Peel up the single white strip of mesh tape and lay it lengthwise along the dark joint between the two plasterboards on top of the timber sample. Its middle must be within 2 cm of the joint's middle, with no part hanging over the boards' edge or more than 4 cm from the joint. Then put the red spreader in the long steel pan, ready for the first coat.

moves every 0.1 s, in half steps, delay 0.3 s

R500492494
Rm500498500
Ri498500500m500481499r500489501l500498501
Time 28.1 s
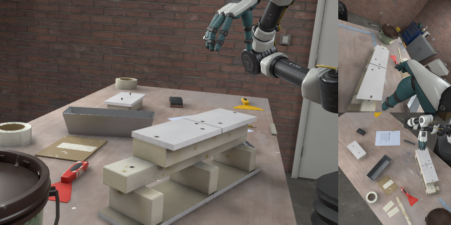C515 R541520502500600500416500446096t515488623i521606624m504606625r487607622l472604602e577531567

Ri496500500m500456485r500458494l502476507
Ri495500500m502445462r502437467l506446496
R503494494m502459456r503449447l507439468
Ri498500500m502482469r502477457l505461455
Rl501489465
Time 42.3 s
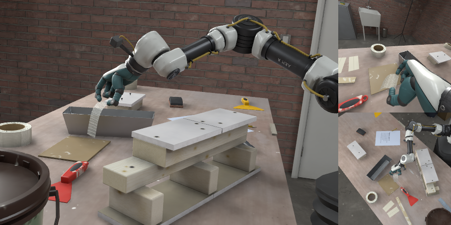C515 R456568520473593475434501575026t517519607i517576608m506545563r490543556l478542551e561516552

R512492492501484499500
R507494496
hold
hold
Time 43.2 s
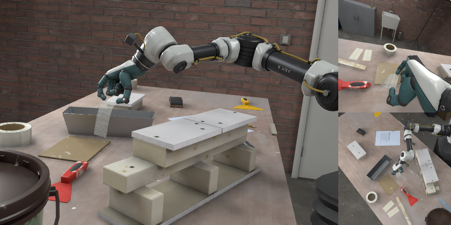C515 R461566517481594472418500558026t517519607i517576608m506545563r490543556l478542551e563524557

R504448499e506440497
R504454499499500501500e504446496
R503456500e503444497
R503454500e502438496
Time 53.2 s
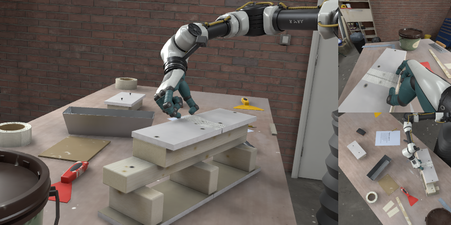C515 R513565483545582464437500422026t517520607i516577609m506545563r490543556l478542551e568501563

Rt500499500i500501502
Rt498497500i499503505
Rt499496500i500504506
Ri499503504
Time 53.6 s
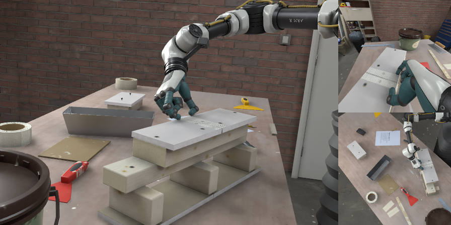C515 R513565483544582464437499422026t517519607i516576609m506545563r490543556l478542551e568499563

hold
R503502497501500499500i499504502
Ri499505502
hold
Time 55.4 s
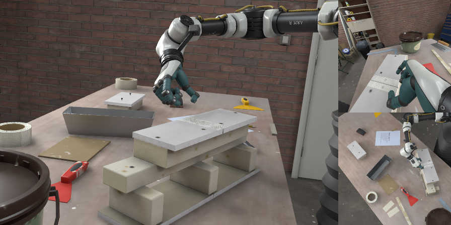C515 R513554483555570455437500423033t515513609i515580611m506543571r490541562l478539556e568505563

hold
R503498497r500500502l501500501
Ri500501500
Rt501499503i500504504
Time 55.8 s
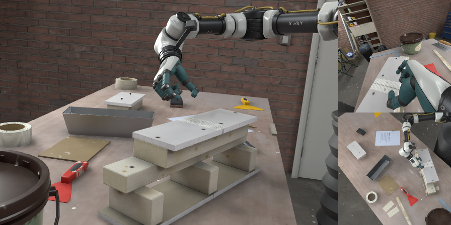C515 R513552483557568453437499422034t515513610i515580611m506544574r490541566l479539559e568505563

Rt502493510i499511511
Rt500484514i499519513
Rt499479510i500517509
Rt501483504i501513502
Rt500492500
Rt500497499
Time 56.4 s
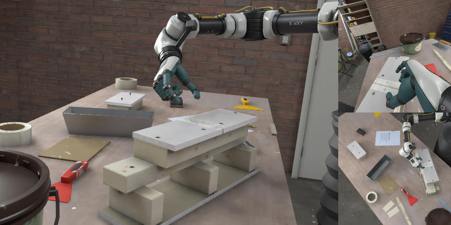C515 R513552483557568453437499422054t516501622i514597624m506544574r490541566l479539559e568505563

Rt498499500
R500498500t499506501i500495501
R495500507504506499500t499516501i500488501
R488502516511512498500t500514501i500488501
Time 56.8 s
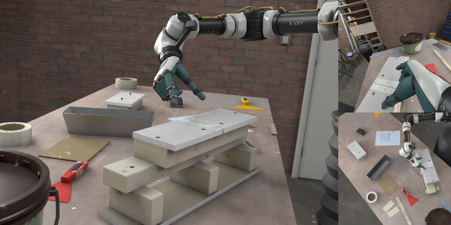C515 R513552483557568453437499422070t516489623i515604624m506544574r490541566l479539559e568505563

R477506529520520495500
R468510537524526494500t500506499i500492499
R461512543529528493500t500510500i500491500
R461512543529528493500t500510500i500491500
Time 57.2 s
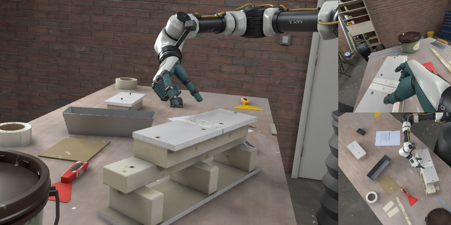C515 R511553485555569454433504426049t515503625i515591626m506544574r490541566l479539559e568498563

R458510546529530493500t500511500i500491500m500500499r500500499l500500499
R458506546527530494500t500501500i500497500m500500501r500499500l500499500e499486499
R455500543528532499500t501509499i501489499m500500499r500500499l500500499e505530509
R456496540525532501500t500499500i500501500m500500501r500500501l500500501e512552516
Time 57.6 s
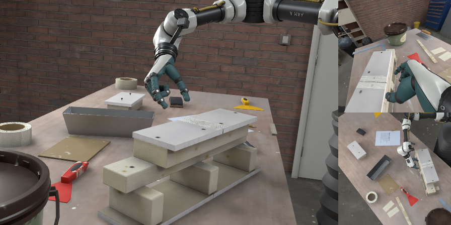C515 R503556494550575457421520442035t515513625i515581626m506544574r490541566l479539559e566487560

R458494540524530503500i500503500e512572513
R461494538523528501500e510610505
R457492533522528504500
R449486530522530507500r500500499
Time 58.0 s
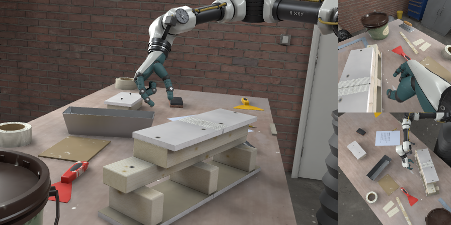C515 R493557503543582461411529465027t515518624i515575625m506544574r490540566l479539559e567494562

R441478527524532511500
R438474521525532513500
R433468509523532514500
R428462495522530518500
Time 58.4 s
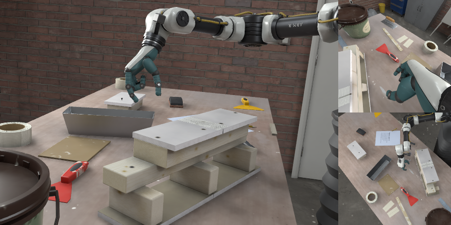C515 R483555511532588466405530488031t515515625i515579626m506544575r490540566l479539560e566517558

R424458472519526524500
R422458447516522526500
R427464423513516526500
R438470402509508525500
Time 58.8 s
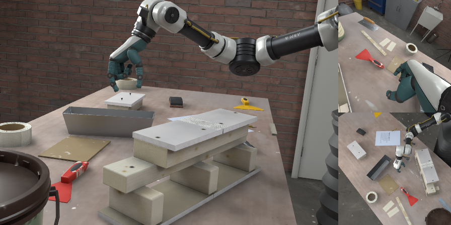C515 R468550513515595474403519513032t515515625i515579626m506544575r490540566l479539560e555533537

R453482391503502521500
R469494388499498517500
R482500400498496513500
R490502423497494508500
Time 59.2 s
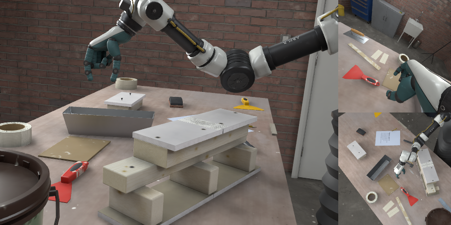C515 R453544498497598480403502524032t515515625i515579626m506544575r490540566l479539560e547537509

R494500452
R500498479500498503500
hold
hold
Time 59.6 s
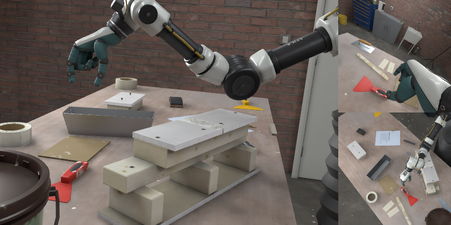C515 R449544480491597478402495521032t515515625i515579626m506544575r490540566l479539560e547538497

hold
hold
hold
hold
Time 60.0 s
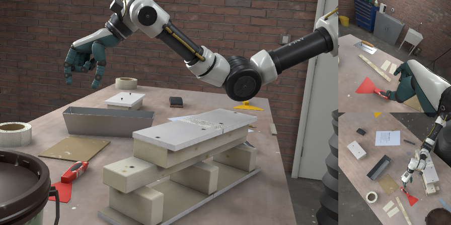C515 R448545479490597478402495521032t515515625i515579626m506544575r490540566l479539560e547539496

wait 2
R506496500
R505496506499502501500
R502500517499504501500
R500504530499506501500
R499508541499506501500
R500508554497508503500
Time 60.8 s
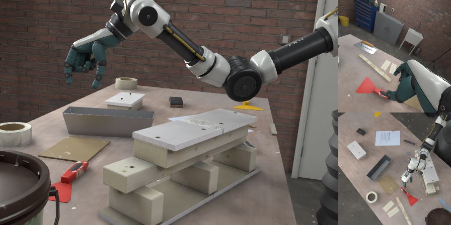C515 R449545479489597478402494521032t515515625i515579626m506544575r490540566l479539560e547539497

R500506565497510506500
R501508575497512506500
R502506582497512506500
R505502589498514507500
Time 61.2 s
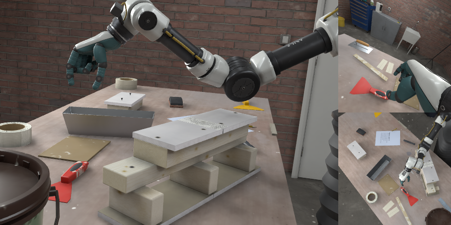C515 R448547488487596477404493526032t515515625i515579626m506544575r490540566l479539560e548540506

R507496594497514508500
R509488594497512508500
R512480594500512508500
R514474587500510508500
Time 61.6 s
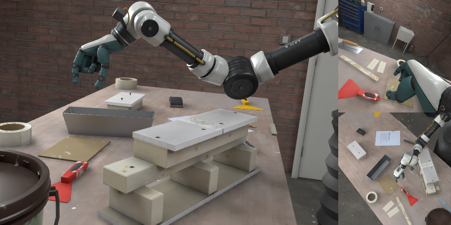C515 R447549505481595477407490535032t515515625i515579626m506544575r490540566l479539560e552541522

R516466580500508508500
R518458570498506510500
R518452559500504508500
R518450543498502507500
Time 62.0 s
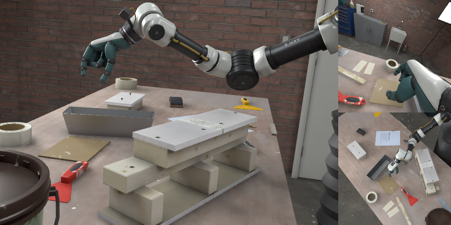C515 R449545523474594477410485542032t515515625i515579626m506544575r490540566l479539560e558535540

R517448528
R518448511500498503500
R517450495
R517456480500494500500e514404530
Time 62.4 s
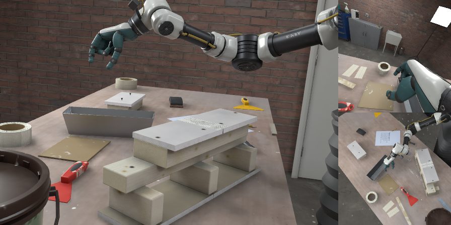C515 R451537534468592477412481544032t515515625i515579626m506544575r490540566l479539560e564520556

R516462467497494497500
R515470457497492494500
R517478447497492494500
R517486441498492491500
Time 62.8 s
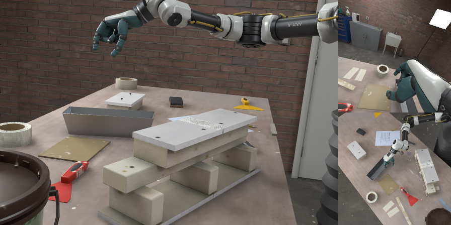C515 R454528533468592476411480542032t515515625i515579626m506544575r490540566l479539560e568501562

R517494439499494490500
R519500437499494487500
R520506439498494489500
R520510442498496489500
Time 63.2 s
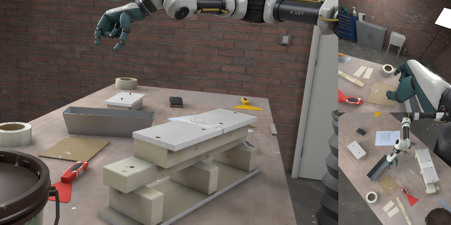C515 R457524523474593473409485538032t515515625i515579626m506544575r490540566l479539560e567483560

R518514446499496490500
R518514451499496490500
R516514458499498490500
R514512468499498493500
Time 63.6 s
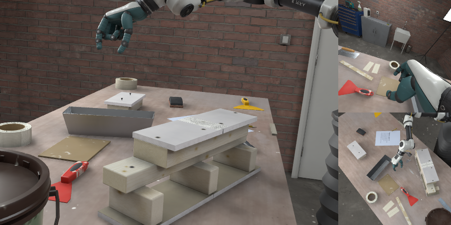C515 R461527511482594472407493535032t515515625i515579626m506544575r490540566l479539560e564471554

R513508475500498494500
R511504482
R508500490
hold
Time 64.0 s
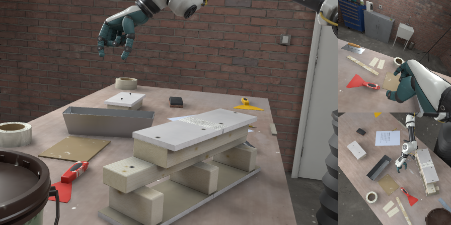C515 R464530503488595471406499533032t515515625i515579626m506544575r490540566l479539560e562466549

hold
hold
R501498499
R501506499e499510499
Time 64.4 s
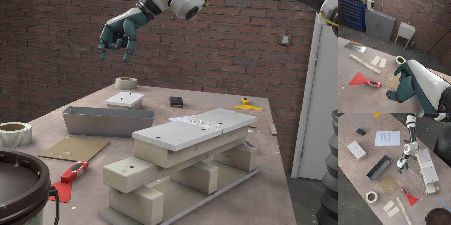C515 R465531502490595471406500533032t515515625i515579626m506544575r490540566l479539560e562465549

R501520499e497524500
R503534497e499540501
R503546497e499550501
R501548499e497552503
R501540499e499548501
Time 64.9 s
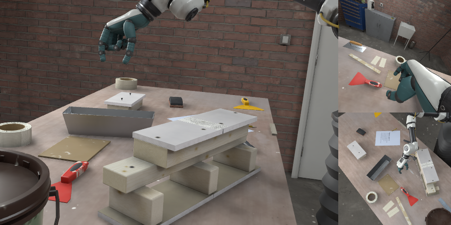C515 R464534502490595471406500533032t515515625i515579626m506544575r490540566l479539560e562468549

R503536497500500500500e500546503
R503536497e500548503
R503536497e500550503
R503540500e498554504
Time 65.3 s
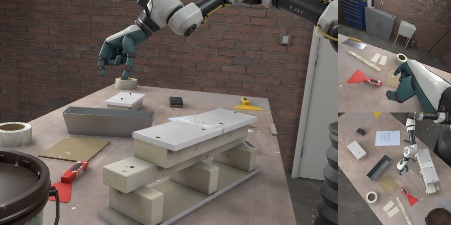C515 R464544502490595471406500533032t515515625i515579626m506544575r490540566l479539560e561478549

R503540500e498552504
R501534499e498548504
R503534497500500500500e498548504
R503536497e498552504
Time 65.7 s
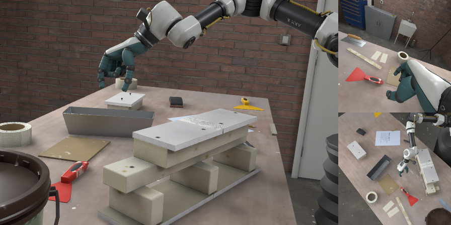C515 R464552502490595471406500533032t515515625i515579626m506544575r490540566l479539560e561488550

R503538497e498556507
R503538500e498558507
R503534500e500556508
R503532500e500554508
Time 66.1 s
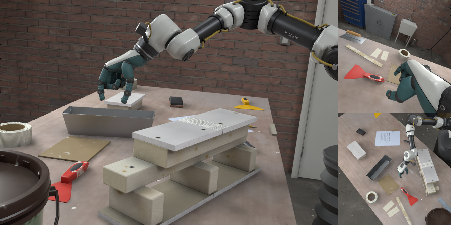C515 R464560502490595471406500533032t515515625i515579626m506544575r490540566l479539560e561497551

R503532497e498554507
R503534497e500560508
R504534499e498566510
R504526499e501566513
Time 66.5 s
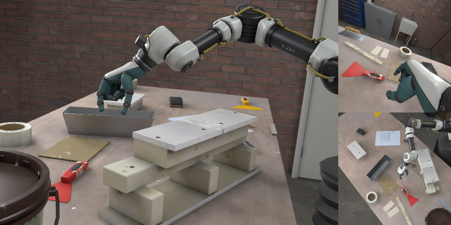C515 R464568502490595471406500533032t515515625i515579626m506544575r490540566l479539560e561508552

R503514500e501554510
R503502500
hold
R504494499
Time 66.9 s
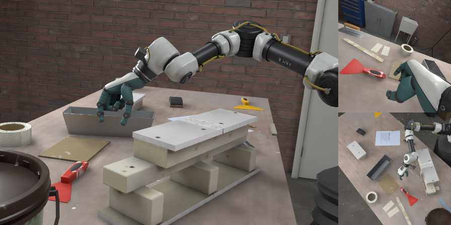C515 R464574502490595471406500533032t515515625i515579626m506544575r490540566l479539560e561520554

hold
hold
R489508488501498501500
R476516473501496501500
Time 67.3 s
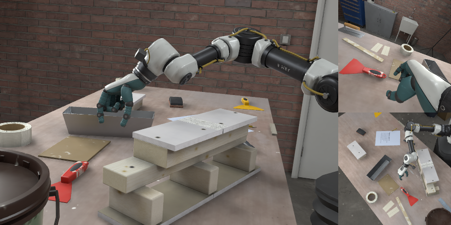C515 R464574502490595471406500533032t515515625i515579626m506544575r490540566l479539560e561520554

R460526456504492502500
R448534442507490502500
R440540433508490503500
R434544430507490505500
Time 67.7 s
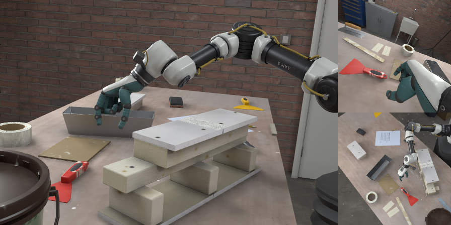C515 R461577499490595472405499531032t515515625i515579626m506544575r490540566l479539560e557510545

R439546436504490504500
R449546444504492504500
R465542459503496503500
R479532473501498501500
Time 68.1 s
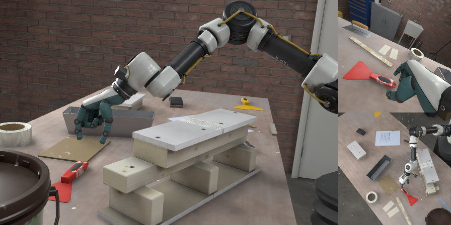C515 R449585486490597476403497524032t515515625i515579626m506544575r490540566l479539560e544504519

R492518488
hold
hold
hold
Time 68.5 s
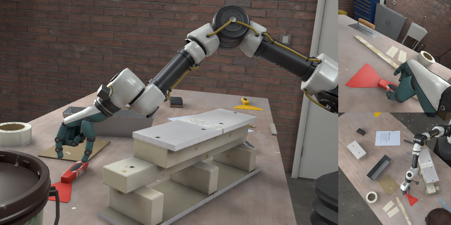C515 R442594478491597477402495521032t515515625i515579626m506544575r490540566l479539560e539509508

hold
hold
R503498500
hold
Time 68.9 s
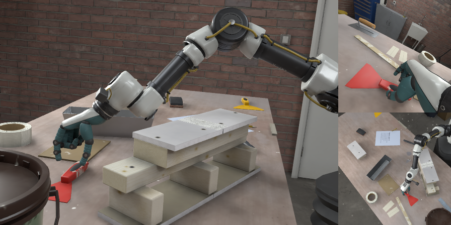C515 R441594478490597477402495521032t515515625i515579626m506544575r490540566l479539560e539509508

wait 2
R506512500i500499500
R506526500
R506536500
R504532499
R506528500
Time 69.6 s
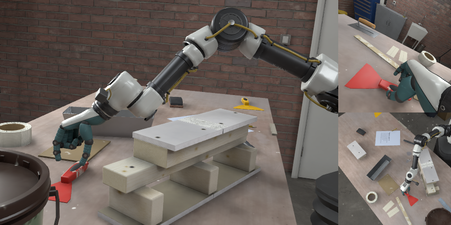C515 R442596478490597477402495521031t515515625i515579626m506544575r490540566l479539560e538510509

R504520499
R504510499
R504502499
Rt500501500
